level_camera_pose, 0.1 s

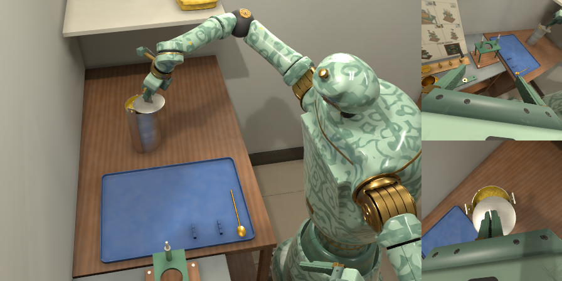R -224 879 1107, -45 88 17, 35 0 94, 3. L 158 807 386, -72 55 42, 45 -8 89, 110. Base. Camera 1112, -1 70 71, 100 2 0
R444720527455588517535500594003 L539702346428555542545492589110 B500500500

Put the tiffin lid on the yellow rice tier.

R439720528455588517535500594000 L540702346
